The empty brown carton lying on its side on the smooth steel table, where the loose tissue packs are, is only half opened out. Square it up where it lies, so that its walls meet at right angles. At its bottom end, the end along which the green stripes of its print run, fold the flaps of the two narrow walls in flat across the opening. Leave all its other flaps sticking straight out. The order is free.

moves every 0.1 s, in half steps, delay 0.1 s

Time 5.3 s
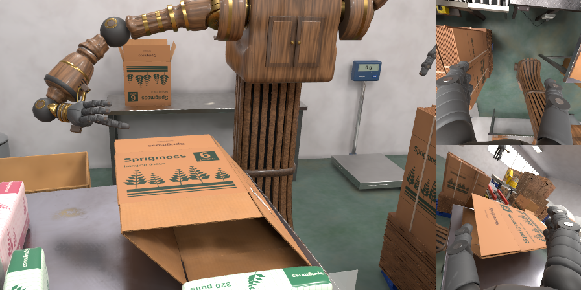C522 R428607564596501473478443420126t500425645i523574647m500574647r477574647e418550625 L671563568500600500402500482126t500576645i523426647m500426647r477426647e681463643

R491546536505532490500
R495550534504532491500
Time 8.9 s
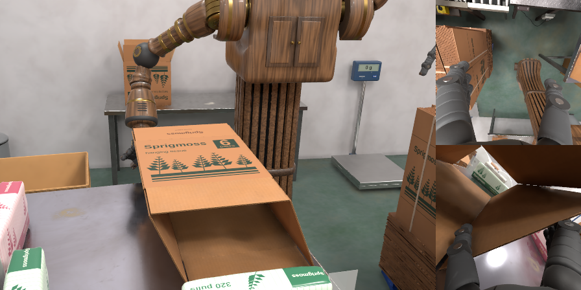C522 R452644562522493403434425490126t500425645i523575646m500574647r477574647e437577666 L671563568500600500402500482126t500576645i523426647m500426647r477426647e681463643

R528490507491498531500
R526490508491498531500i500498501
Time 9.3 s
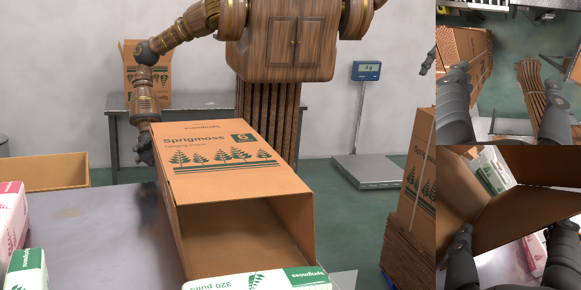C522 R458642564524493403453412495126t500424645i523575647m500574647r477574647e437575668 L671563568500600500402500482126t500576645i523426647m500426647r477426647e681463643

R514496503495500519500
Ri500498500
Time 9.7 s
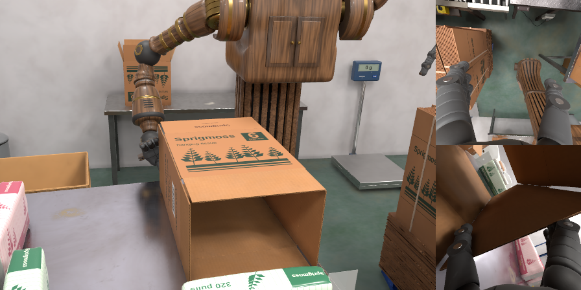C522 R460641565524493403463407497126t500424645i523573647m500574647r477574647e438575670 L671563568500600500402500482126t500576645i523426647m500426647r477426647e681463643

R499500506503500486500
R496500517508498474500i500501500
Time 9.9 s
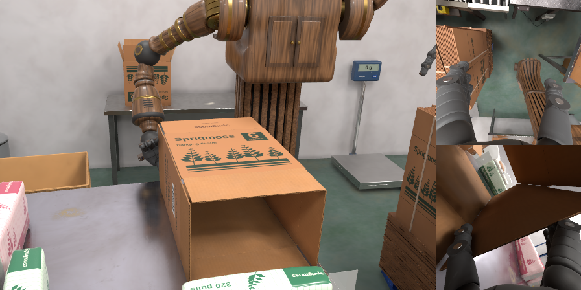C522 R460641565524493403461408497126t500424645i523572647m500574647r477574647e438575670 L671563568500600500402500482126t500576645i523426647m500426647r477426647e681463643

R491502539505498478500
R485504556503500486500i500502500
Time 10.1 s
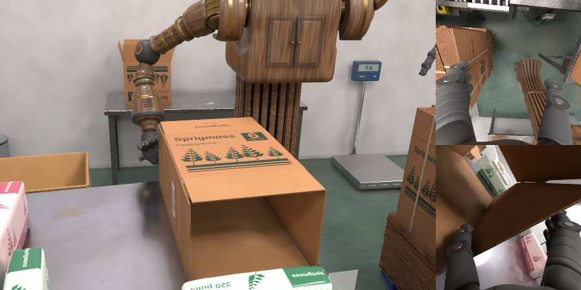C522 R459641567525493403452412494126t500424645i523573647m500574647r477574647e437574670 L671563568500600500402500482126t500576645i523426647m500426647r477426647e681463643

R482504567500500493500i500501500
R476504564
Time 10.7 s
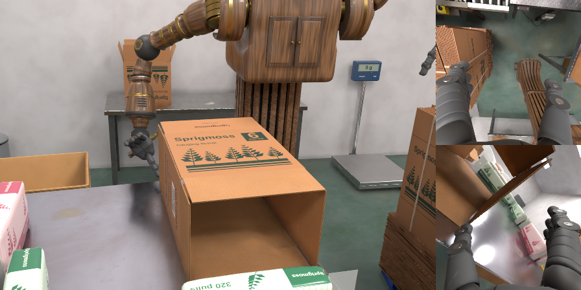C522 R445645582524493403446416493126t500424645i523574647m500574647r477574647e437570673 L671563568500600500402500482126t500576645i523426647m500426647r477426647e681463643

R444502420509504492500
R468500405511506495500
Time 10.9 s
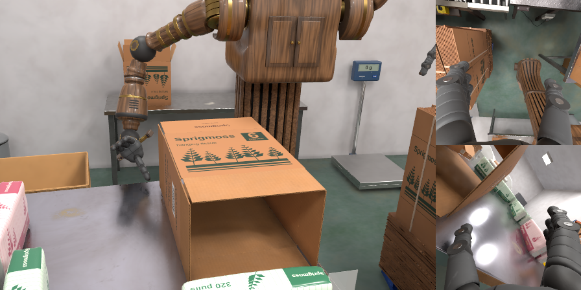C522 R437645575524495403443418491126t500424645i523574647m500574647r477574647e434571668 L671563568500600500402500482126t500576645i523426647m500426647r477426647e681463643

R486500396513506494500
R496500394513506494500
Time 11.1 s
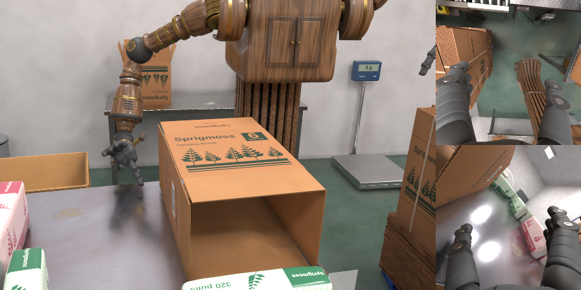C522 R434645563522498402442420488126t500424645i523574647m500574647r477574647e432571662 L671563568500600500402500482126t500576645i523426647m500426647r477426647e681463643

R501496394514506496500
R503494395516506495500
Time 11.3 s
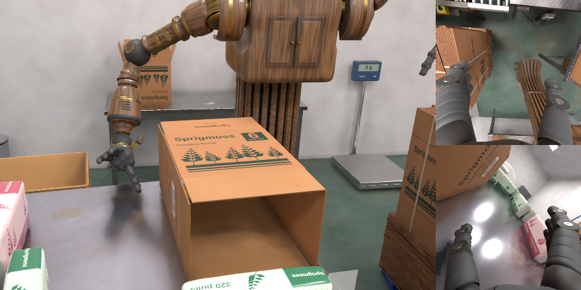C522 R433645552520503402440422486126t500424645i523574647m500574647r477574647e430572657 L671563568500600500402500482126t500576645i523426647m500426647r477426647e681463643

R505492394516506495500
R508490394516506495500
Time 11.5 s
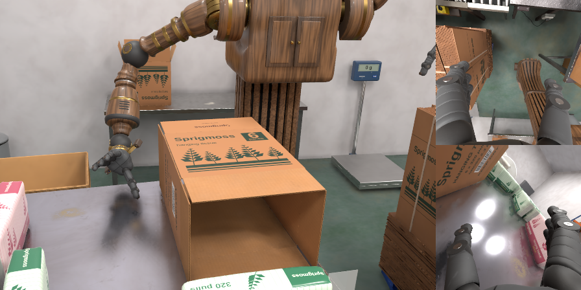C522 R434645540518508402438424482126t500424645i523574647m500574647r477574647e429573652 L671563568500600500402500482126t500576645i523426647m500426647r477426647e681463643

R512484397518506496500
R512480397518506496500
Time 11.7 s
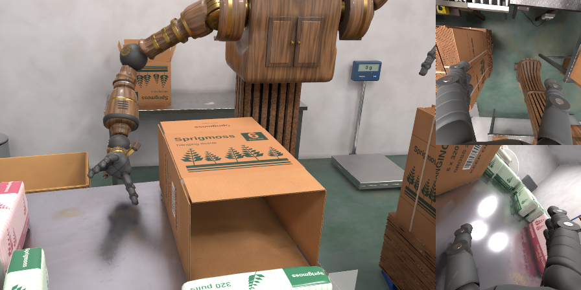C522 R435644528516514402436426479126t500424645i523574647m500574647r477574647e429575646 L671563568500600500402500482126t500576645i523426647m500426647r477426647e681463643

R513478398518506496500
R514476397520508495500
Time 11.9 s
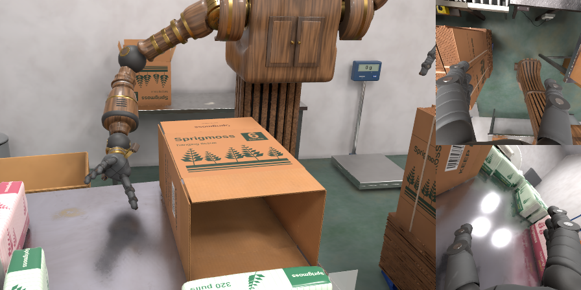C522 R436642516514520403434429476126t500424645i523574647m500574647r477574647e429575641 L671563568500600500402500482126t500576645i523426647m500426647r477426647e681463643

R516474399523508495500
R516472403525506494500
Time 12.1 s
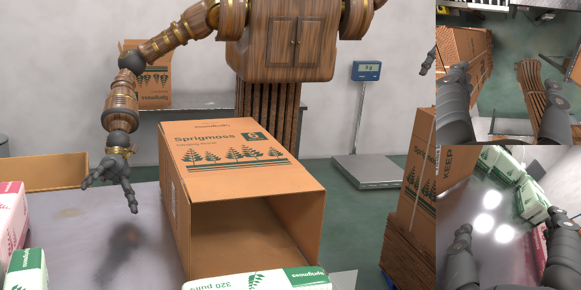C522 R438639504512527405432433472126t500424645i523574647m500574647r477574647e429578635 L671563568500600500402500482126t500576645i523426647m500426647r477426647e681463643

R516470411526506493500
R512470416526508493500
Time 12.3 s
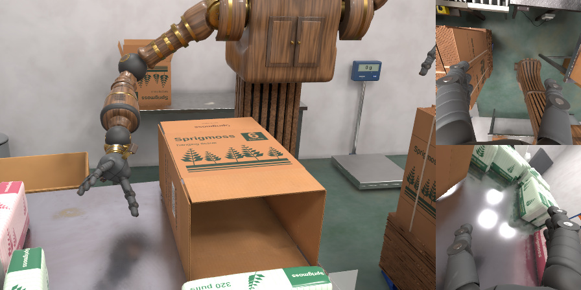C522 R440636494510536407429437468126t500424645i523574647m500574647r477574647e431580629 L671563568500600500402500482126t500576645i523426647m500426647r477426647e681463643

R506468419526508493500
R505468420525508492500
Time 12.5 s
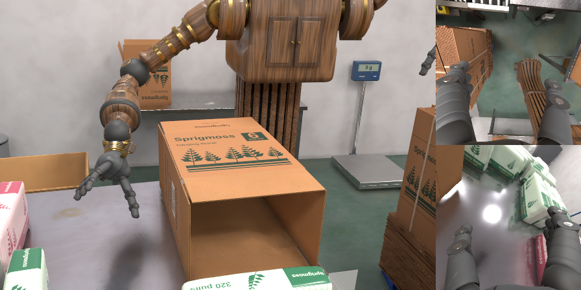C522 R441632485509545411427442464126t500424645i523574647m500574647r477574647e434583621 L671563568500600500402500482126t500576645i523426647m500426647r477426647e681463643

R502468423526508489500
R500468427528510488500
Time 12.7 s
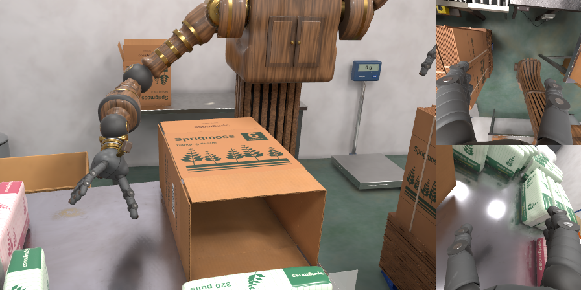C522 R441629476508553416423449461126t500424645i523574647m500574647r477574647e438586613 L671563568500600500402500482126t500576645i523426647m500426647r477426647e681463643

R499470430528510488500
R501472433528510488500
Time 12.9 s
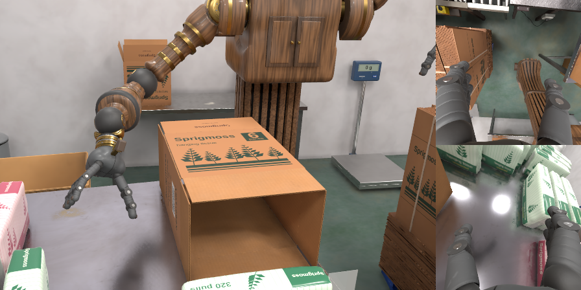C522 R441626468508561421420457459126t500424645i523574647m500574647r477574647e443588602 L671563568500600500402500482126t500576645i523426647m500426647r477426647e681463643

R507476439527510486500
R516482441527510486500
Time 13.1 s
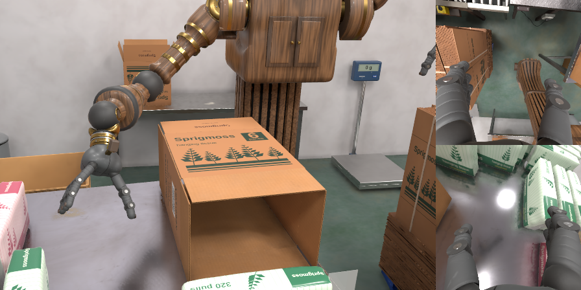C522 R442623461509569428416466457126t500424645i523574647m500574647r477574647e450587590 L671563568500600500402500482126t500576645i523426647m500426647r477426647e681463643

R523488446527512486500
R533496451528512488500
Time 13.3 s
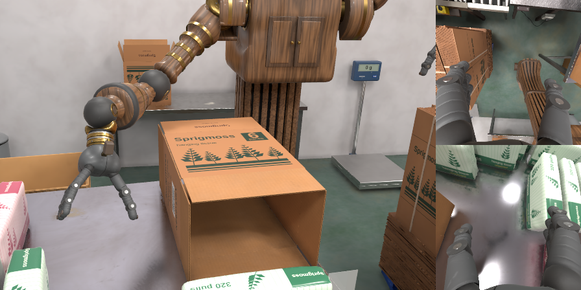C522 R444622454511575435413476458126t500424645i523574647m500574647r477574647e456583578 L671563568500600500402500482126t500576645i523426647m500426647r477426647e681463643

R541504456526512489500
R543510467524514490500
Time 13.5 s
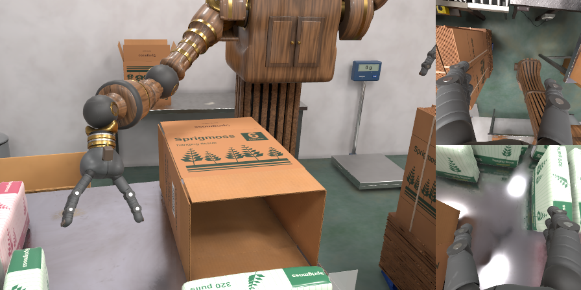C522 R448622449512581443410485459126t500424645i523574647m500574647r477574647e464577567 L671563568500600500402500482126t500576645i523426647m500426647r477426647e681463643

R537512480519512493500
R522506494510506496500
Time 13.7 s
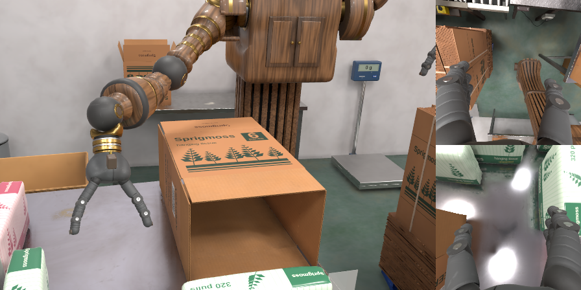C522 R453624446513585449407492463126t500424645i523574647m500574647r477574647e471569559 L671563568500600500402500482126t500576645i523426647m500426647r477426647e681463643

hold
R498500501
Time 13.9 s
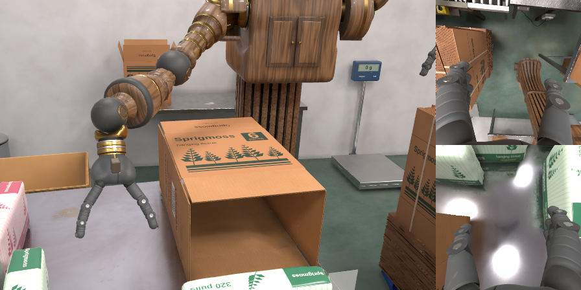C522 R455624446513587452407494464126t500424645i523574647m500574647r477574647e473565555 L672563568500600500402500482126t500576645i523426647m500426647r477426647e681463643

hold
hold
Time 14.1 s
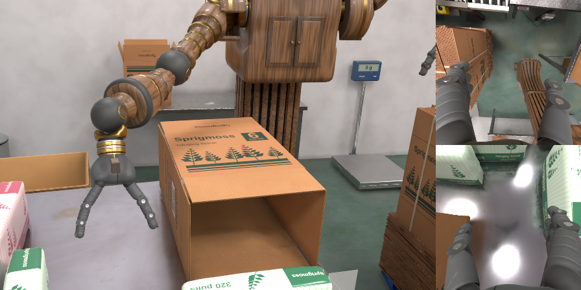C522 R454624446513586451407493464126t500424645i523574647m500574647r477574647e474565555 L671563568500600500402500482126t500576645i523426647m500426647r477426647e681463643

Rt500499500m500501500r500501500
Rt500494497i500506497m500507497r500507497
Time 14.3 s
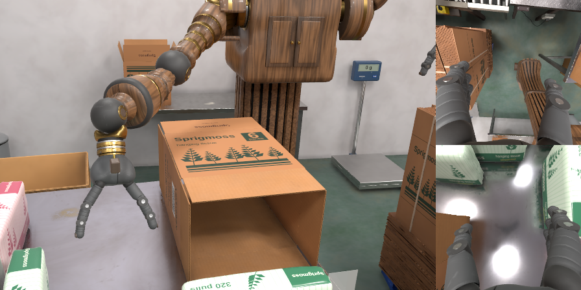C522 R454624446513587451407493464126t500424645i523574647m500574647r477574647e474564555 L671563568500600500402500482126t500576645i523426647m500426647r477426647e681463643

Rt500485490i500516491m500516491r500516491
Rt500477483i500522487m500521487r500521487
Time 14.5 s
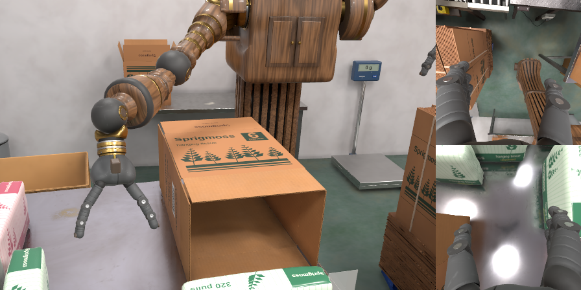C522 R454624446512586451407493464126t500421644i523577645m500577645r477577645e474564555 L671563568500600500402500482126t500576645i523426647m500426647r477426647e681463643

Rt500478482i500521486m500521486r500521486
Ri500515489m500515489r500515489
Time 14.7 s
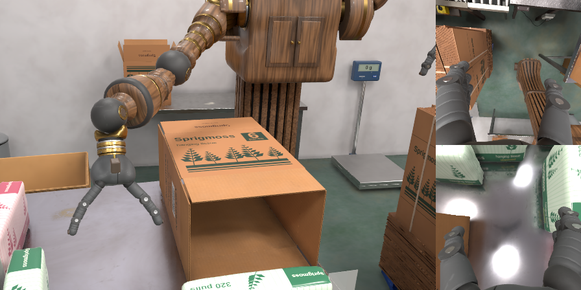C522 R454624446513586451407493464126t500409635i523591637m500591637r477591637e474564555 L671563568500600500402500482126t500576645i523426647m500426647r477426647e681463643

hold
hold
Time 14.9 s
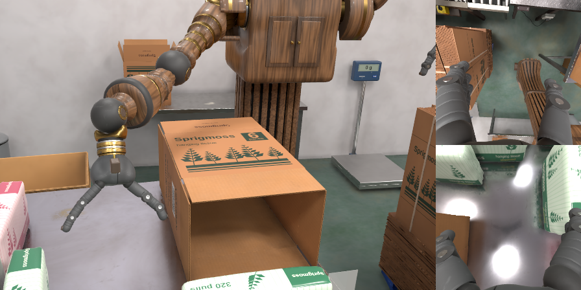C522 R454624446512586451407493464126t500400627i523600631m500600631r477600631e474564555 L671563568500600500402500482126t500576645i523426647m500426647r477426647e681463643

hold
R528512499503498498500
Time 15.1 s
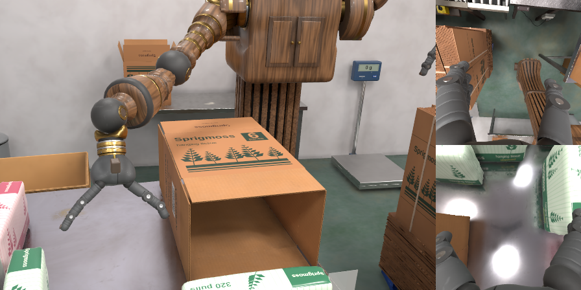C522 R454624446512586451407493464126t500398625i523602629m500602629r477602629e474564555 L671563568500600500402500482126t500576645i523426647m500426647r477426647e681463643

R557524498506496494500
R562524497503494493500
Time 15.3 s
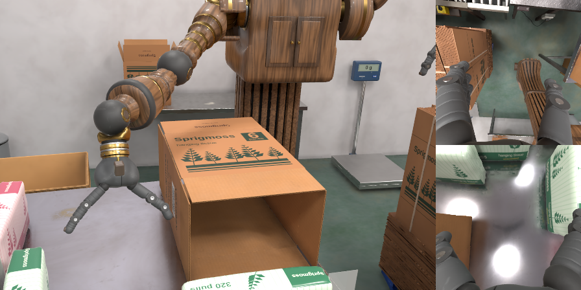C522 R459627445514587453407495463126t500398625i523602629m500602629r477602629e475564555 L671563568500600500402500482126t500576645i523426647m500426647r477426647e681463643

R553520503503494493500
R546520510503492493500
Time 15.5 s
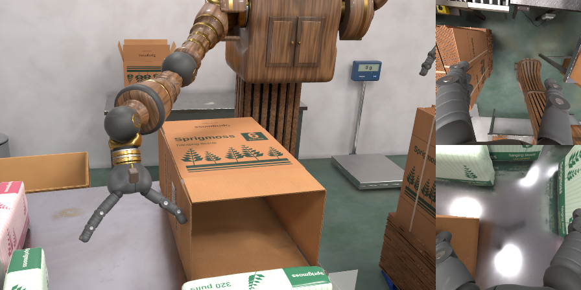C522 R466629445517587454408498461126t500398625i523602629m500602629r477602629e478565554 L672563568500600500402500482126t500576645i523426647m500426647r477426647e682463643

R542520512505490492500
R537522515507490493500
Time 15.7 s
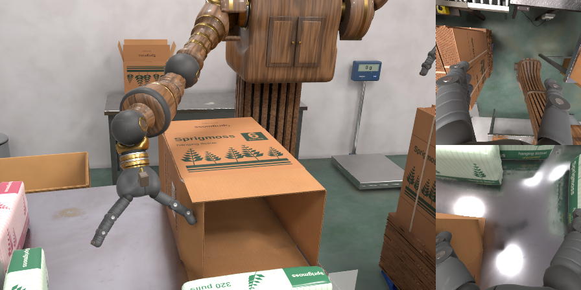C522 R471631446521587456409501458126t500398625i523602629m500602629r477602629e480566554 L671563568500600500402500482126t500576645i523426647m500426647r477426647e681463643

R536520518507488496500
R533516524507486496500
